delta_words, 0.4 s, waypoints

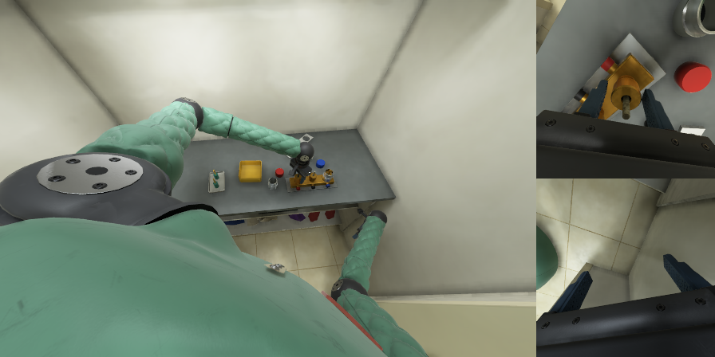R 568 1101 351, 0 100 0, 78 0 62, 110. L 162 810 553, 0 100 -1, -61 0 79, 54. Base. Head 34 55. Camera 1678, 0 83 56, 100 0 0

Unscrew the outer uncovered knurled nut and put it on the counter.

R right 0 L right 1 away 1 tipaway 0 close 25 B500500500
